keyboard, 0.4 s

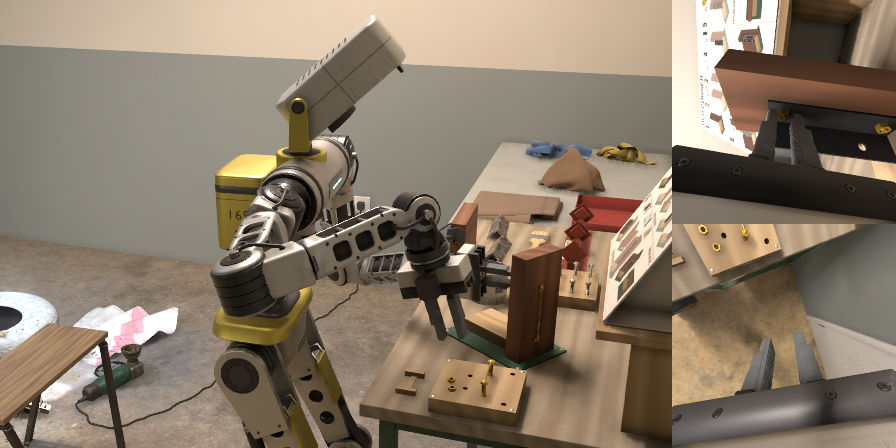R 184 614 1213, 30 95 -7, 85 -30 -43, 24. L 370 683 1585, 87 -5 -49, 10 99 7, 16. Base. Camera 1667, 0 33 94, 100 0 0

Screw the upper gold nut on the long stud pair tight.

L> d2 r1 s5 k8 q1 j13 z3
